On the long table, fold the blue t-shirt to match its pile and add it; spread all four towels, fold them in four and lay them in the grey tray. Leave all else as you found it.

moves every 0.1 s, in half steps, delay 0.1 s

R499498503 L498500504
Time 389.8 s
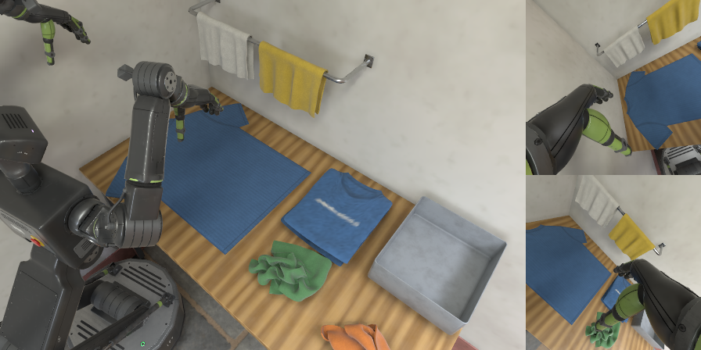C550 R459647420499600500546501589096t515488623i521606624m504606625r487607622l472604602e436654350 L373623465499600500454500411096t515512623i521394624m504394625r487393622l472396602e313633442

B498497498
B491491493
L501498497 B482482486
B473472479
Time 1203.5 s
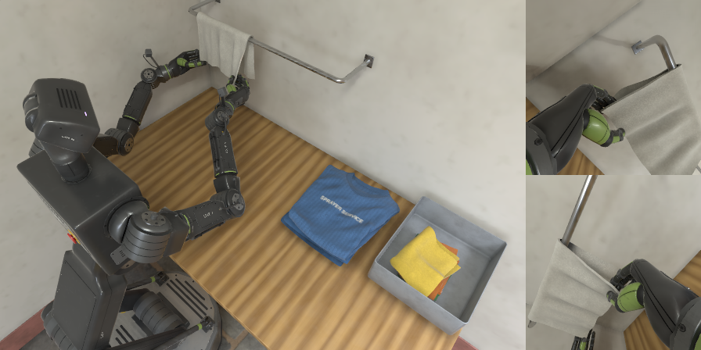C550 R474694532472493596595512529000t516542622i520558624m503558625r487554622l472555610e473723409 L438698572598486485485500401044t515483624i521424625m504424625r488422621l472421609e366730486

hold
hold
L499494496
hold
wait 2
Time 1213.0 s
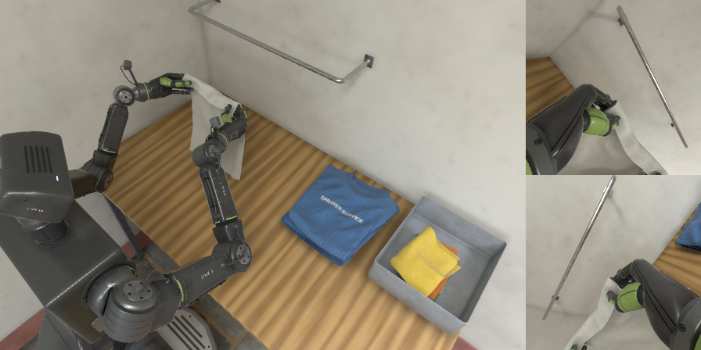C550 R475686479477500597595520523000t516542622i520557624m503558624r487554622l472555610e479720365 L435686515599499488488480403000t516457623i522443625m505444624r487448621l472447609e358732445

hold
hold
hold
hold
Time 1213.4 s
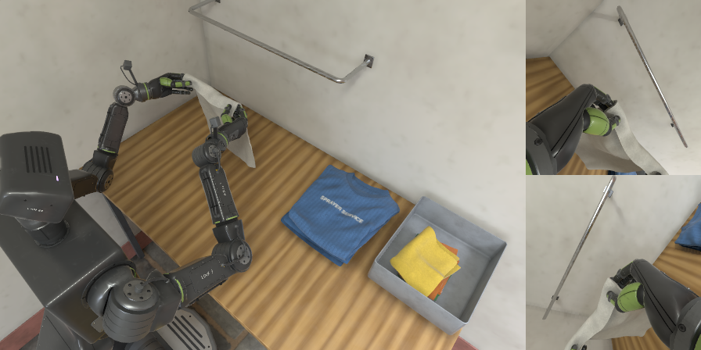C550 R475686479477500597595520523000t516542622i520557624m503558624r487554622l472555610e479720365 L435686515599499488488480403000t516457623i522443625m505444624r487448621l472447609e358732445

hold
hold
hold
hold
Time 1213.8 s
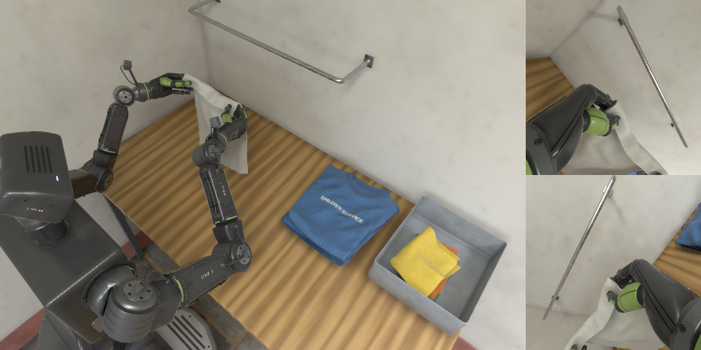C550 R475686479477500597595520523000t516542622i520557624m503558624r487554622l472555610e479720365 L435686515599499488488480403000t516457623i522443625m505444624r487448621l472447609e358732445

hold
hold
hold
hold
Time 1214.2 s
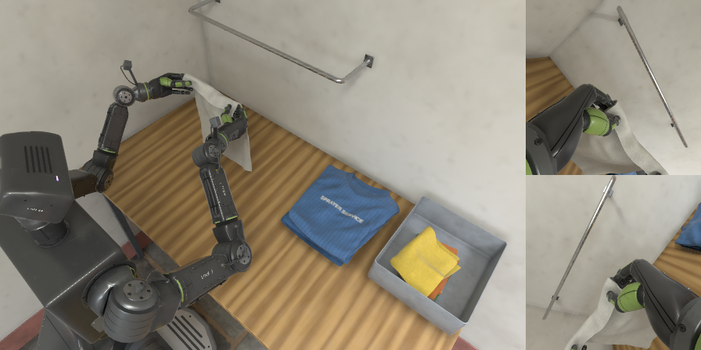C550 R475686479477500597595520523000t516542622i520557624m503558624r487554622l472555610e479720365 L435686515599499488488480403000t516457623i522443625m505444624r487448621l472447609e358732445

hold
hold
hold
hold
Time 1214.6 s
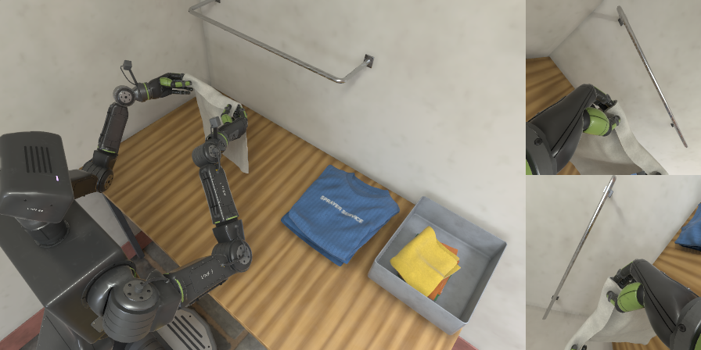C550 R475686479477500597595520523000t516542622i520558624m503558624r487554622l472555610e479720365 L435686515599499488488480403000t516457623i522443625m505444624r487448621l472447609e358732445

hold
hold
hold
hold
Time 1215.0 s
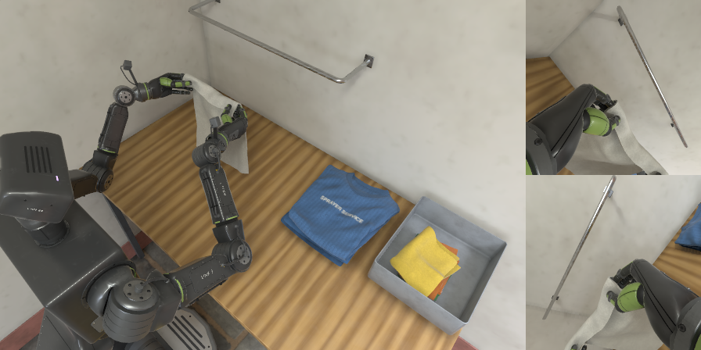C550 R475686479477500597595520523000t516542622i520558624m503558624r487554622l472555610e479720365 L435686515599499488488480403000t516457623i522443625m505444624r487448621l472447609e358732445

hold
hold
hold
hold
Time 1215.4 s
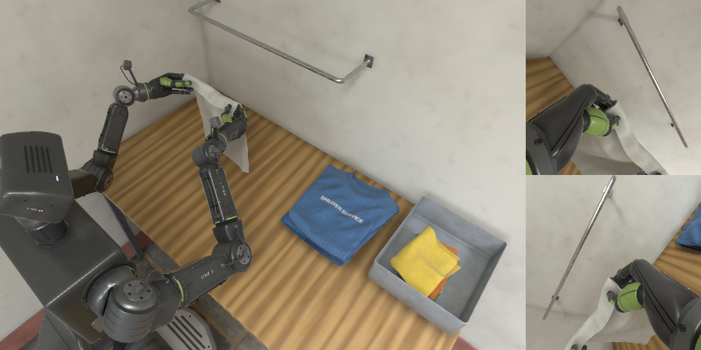C550 R475686479477500597595520523000t516542622i520558624m503558624r487554622l472555610e479720365 L435686515599499488488480403000t516457623i522443625m505444624r487448621l472447609e358732445

hold
hold
hold
hold
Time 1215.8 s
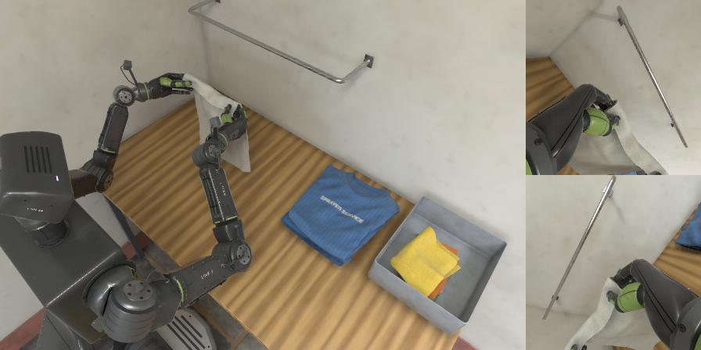C550 R475686479477500597595520523000t516542622i520558624m503558624r487554622l472555610e479720365 L435686515599499488488480403000t516457623i522443625m505444624r487448621l472447609e358732445

hold
hold
hold
hold
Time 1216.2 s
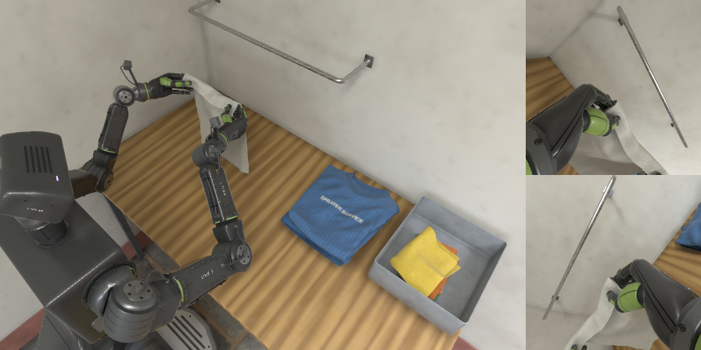C550 R475686479477500597595520523000t516542622i520558624m503558624r487554622l472555610e479720365 L435686515599499488488480403000t516457623i522443625m505444624r487448621l472447609e358732445

hold
hold
hold
hold
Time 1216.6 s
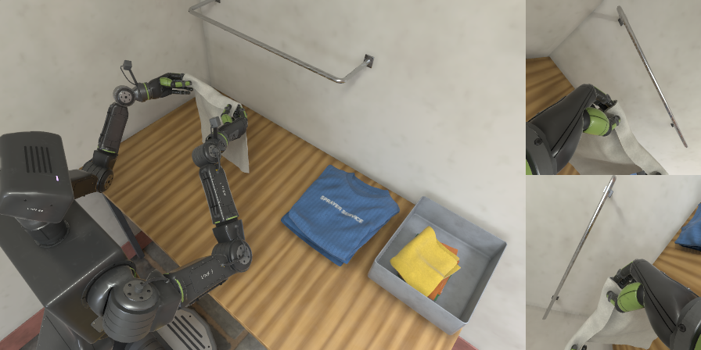C550 R475686479477500597595520523000t516542622i520558624m503557624r487554622l472555610e479720365 L435686515599499488488480403000t516457623i522443625m505444624r487448621l472447609e358732445

hold
hold
hold
hold
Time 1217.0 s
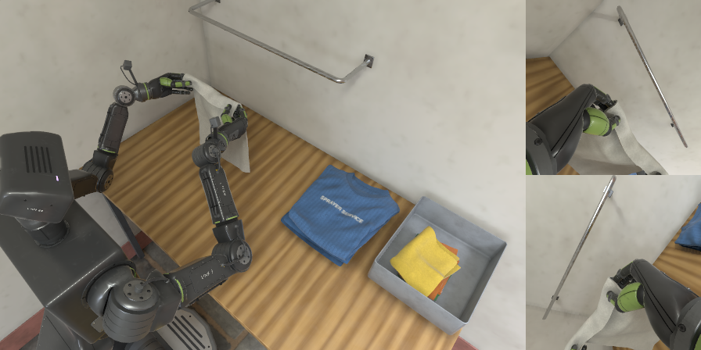C550 R475686479477500597595520523000t516542622i520558624m503557624r487554622l472555610e479720365 L435686515599499488488480403000t516457623i522443625m505444624r487448621l472447609e358732445

hold
hold
hold
hold
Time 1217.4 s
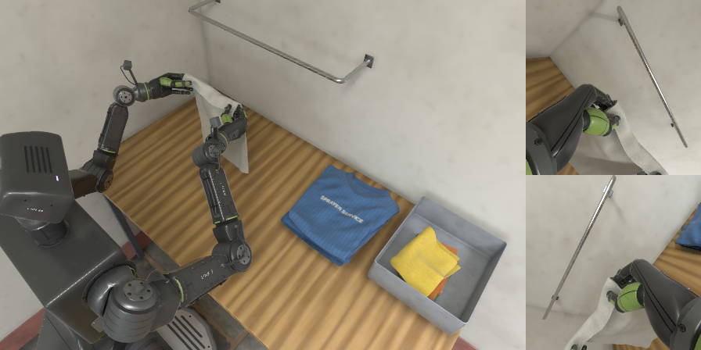C550 R475686479477500597595520523000t516542622i520558624m503557624r487554622l472555610e479720365 L435686515599499488488480403000t516457623i522443625m505444624r487448621l472447609e358732445

R506492491497500502500 L506492491498500504500
R512488485493500504500 L512488485494500506500
R517484482492500505500 L515484483493500507500
R518486484492500505500 L515484483494500509500
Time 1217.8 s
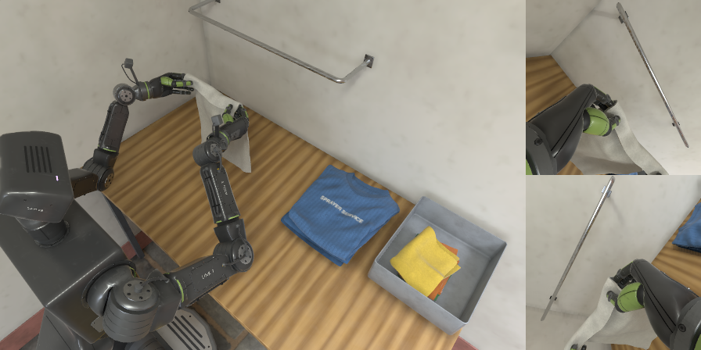C550 R477684477477504597595524522000t516542622i520558624m503557624r487554622l472555610e481719365 L437684513599503488489476404000t516457623i522443625m505444624r487448621l472447609e359730447

R518486484492500505500 L515484483494500509500
R515486483492500505500 L515486483494500509500
R517484482492500505500 L515484483494498509500
R520486482491500508500 L517486482492498510500
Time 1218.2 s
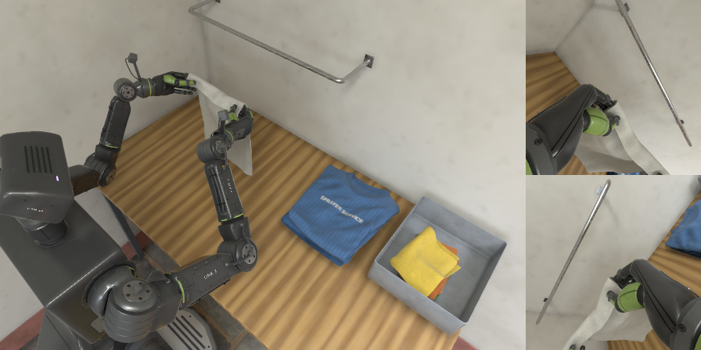C550 R481681474476510597593530520000t515542622i520558624m503557624r487554622l472555610e484716364 L441682510599509489492470405000t516457623i522443625m505444624r487448621l472447609e361727449

R521488481488500508500 L520486480492500510500
R523488480488500508500e521476496 L522488479490500511500t501486494
R525490479488500508500 L522490479490500511500
R525494479488500508500 L523492477490500511500
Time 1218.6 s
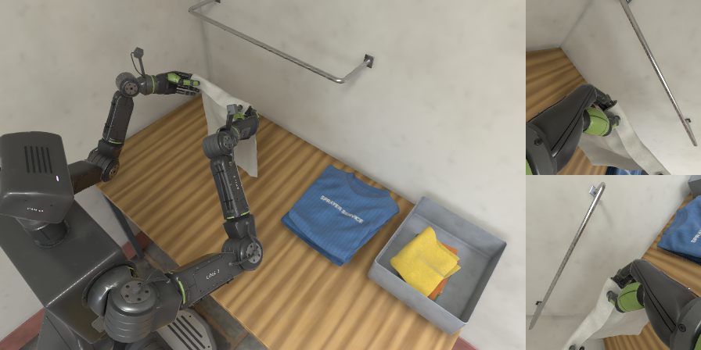C550 R486680470476517596591537517000t515542622i520558624m503558624r487554622l472555610e488711363 L445680506598516488495463407000t516457623i522443625m505444624r487448621l472447609e365723451

R526494478488498508500e524474489 L525494476489500512500
R530496476487498509500e533466481 L528496477489500512500
R534496475486498512500e530468483 L532496476490502514500
R535496477486498512500e520476490 L537496476490502514500
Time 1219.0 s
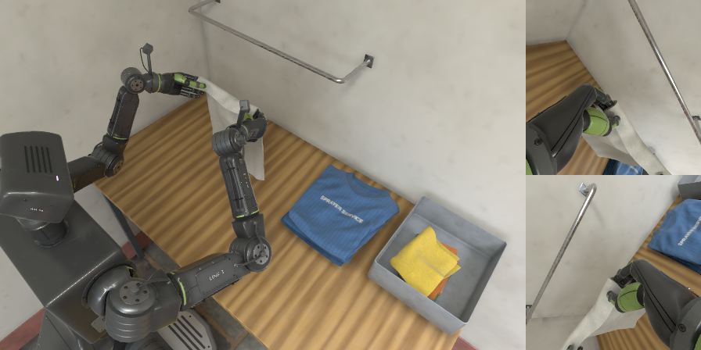C550 R492680466473523594588545514000t515542622i520558624m503558624r487554622l472555610e494706360 L451680502596523486498455410000t516457623i522443625m505444624r487448621l472447609e370718453

R539496479485500510500e514478493 L538496478487502513500
R537494480485500510500e513476494 L537494480487502513500
R537496483485498510500 L537494483487500513500
R538498485485498510500 L538496485488500515500
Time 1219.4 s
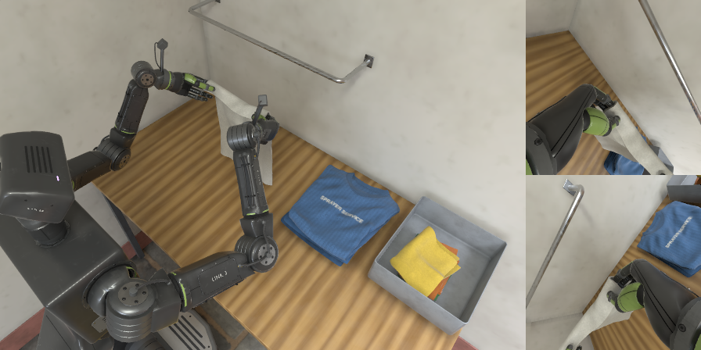C550 R501680462470532590584554509000t515542622i520557624m503558625r487554622l472555610e497701359 L460680498593532482503446416000t516457623i522443625m505444624r487448621l472447609e377711455

R541504493482498512500 L539502491487502516500
R541510497480498513500 L541510497485504517500
R534518501480498513500 L534518501483504518500
R524524501482498512500 L524524501485502517500
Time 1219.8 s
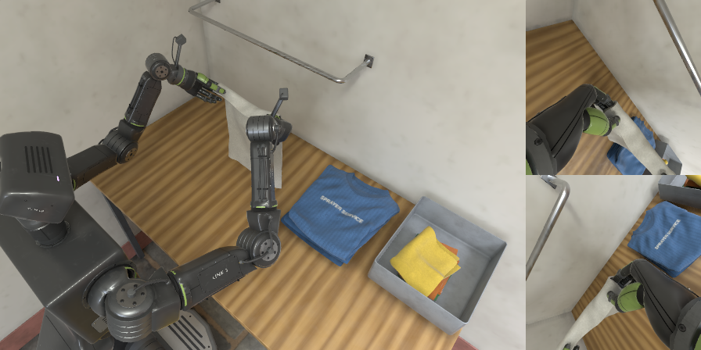C550 R510684462465541584578563502000t515542622i520557624m503558625r487554622l472555610e497695360 L468684498588542476508437423000t516457623i522443625m505444624r487448621l472447609e385702455

R508530497483496511500 L509530496488502515500
R497534492488496508500 L495534492490502511500
R490534488490498507500 L488532486492502510500
R487532484492498505500 L486530485494502509500
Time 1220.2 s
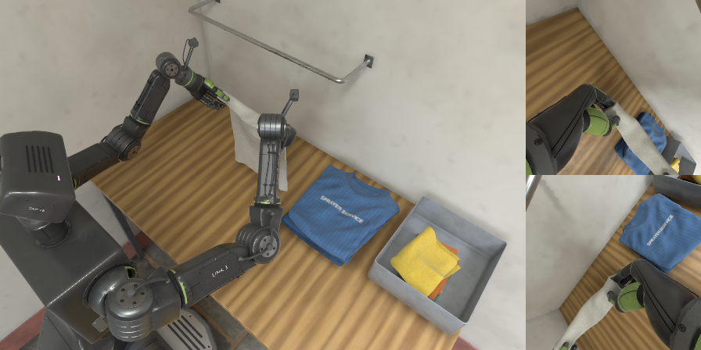C550 R509692460460546579574568497000t515542622i520557624m503558625r487554622l472555610e497695361 L468691496583547471513433427000t515457623i522443625m505444624r487448621l472447609e386702454

R486528483493498504500 L486530483494502506500
R486526483495500503500 L486526483
R486522483495500503500 L485522484498500504500
R485520481 L485520484496500505500
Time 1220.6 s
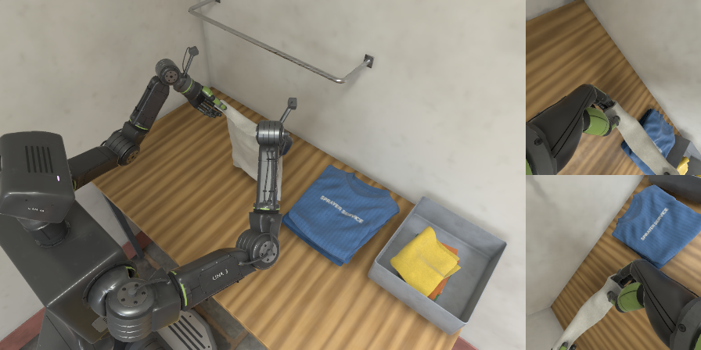C550 R506697457459548577572569495000t515542622i520557624m503558625r487554622l472555610e497699359 L465697493582549470514431429000t515457623i522443625m505444625r487448621l472447609e384707454

R485518481497500502500 L485520481
R485518481497500502500 L484518479497500502500
R485516481497500502500 L485516481497502502500
R485514481498500504500 L485512481497502502500
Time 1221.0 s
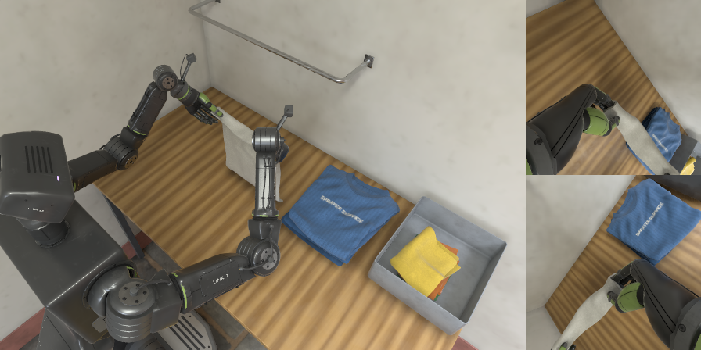C550 R503701453458550576571570493000t515542622i520557624m503558625r487554622l472555610e497703356 L462701489581549468516430431000t515457623i522443625m505444625r487448621l472447609e382711453

R484512482498500504500e504510488 L485512481497500502500
R484512482497500502500 L484510482497500502500
R485510481 L484510482498500504500e485508503
R486510483497500502500 L485508484e480506506
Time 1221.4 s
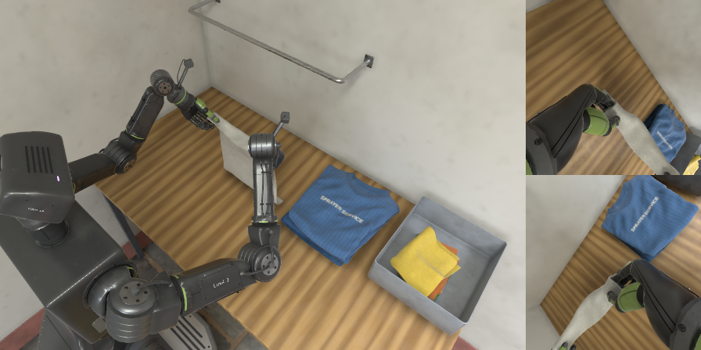C550 R500705449457550575569571492000t515542622i520557624m503558625r487554622l472555610e498706354 L458705485580551467518428432000t515457623i522443625m505444625r487448621l472447609e379714452

R486508483 L486508483498500501500e479506504
R485504484498498501500 L486506483497500502500e483504504
R490502488 L490502488
hold
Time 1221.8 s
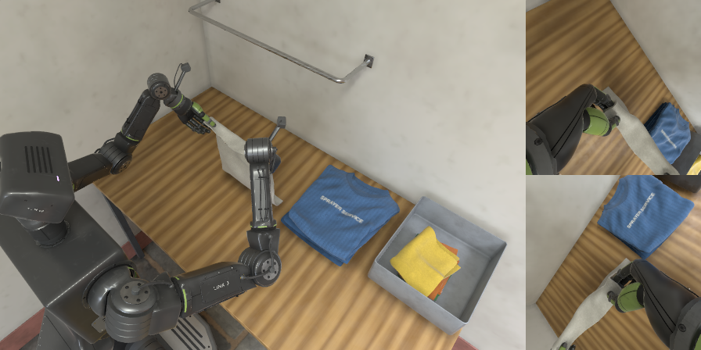C550 R497706447456551574569572491000t515542622i520557624m503558625r487554622l472555610e498708352 L456706483579551467518428433000t515457623i522443625m505444625r487448621l472447609e376716453

R501498497
hold
hold
hold
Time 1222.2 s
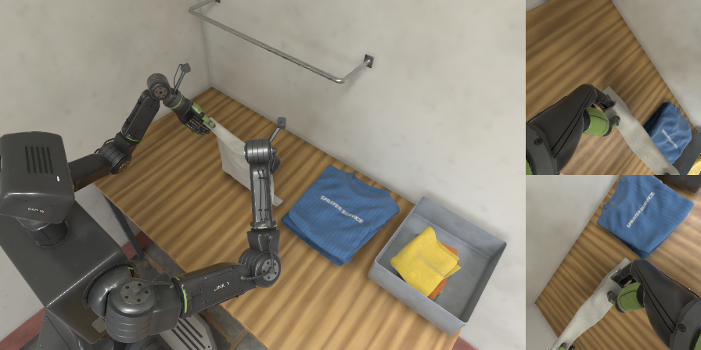C550 R497706447456551574569572491000t515542622i520557624m503558625r487554622l472555610e498708352 L456706483579551466518428433000t515457623i522443625m505444625r487448621l472447609e376716453

hold
hold
hold
hold
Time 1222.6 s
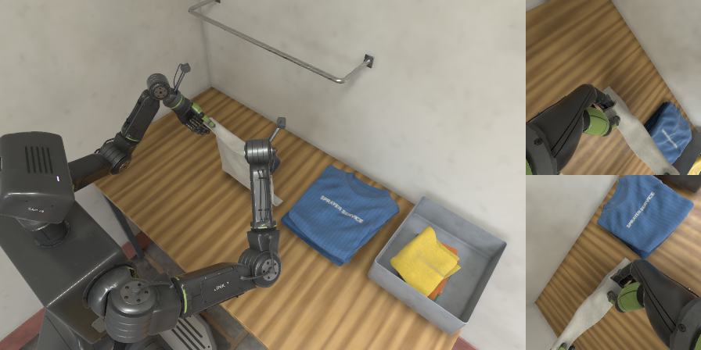C550 R497706447456551574569572491000t515542622i520557624m503558625r487554622l472555610e498708352 L456706483579551466518428433000t515457623i522443625m505444625r487448621l472447609e376716453

hold
hold
hold
hold
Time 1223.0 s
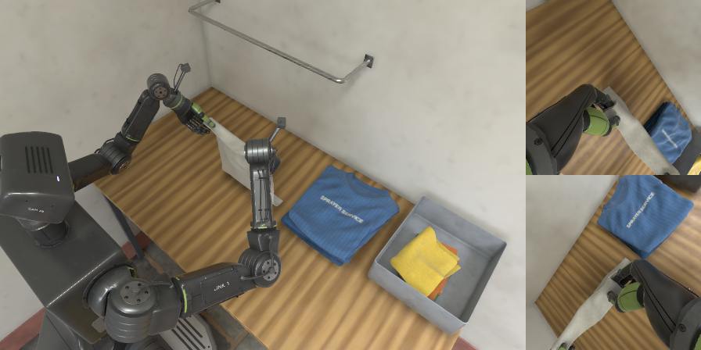C550 R497706447456551574569572491000t515542622i520557624m503558625r487554622l472555610e498708352 L456706483579551466518428433000t515457623i522443625m505444625r487448621l472447609e376716453

hold
hold
hold
hold
hold
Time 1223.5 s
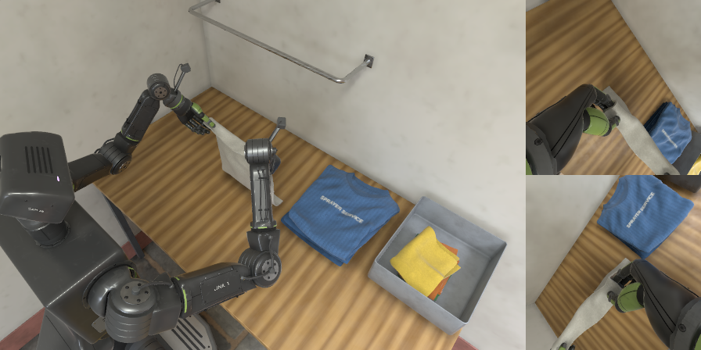C550 R497706447456551574569572491000t515542622i520557624m503558625r487554622l472555610e498708352 L456706483579551466518428433000t515457623i522443625m505444625r487448621l472447609e376716453

hold
hold
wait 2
R498498497 L498498497
R492506491499500503500 L493506490e486502504
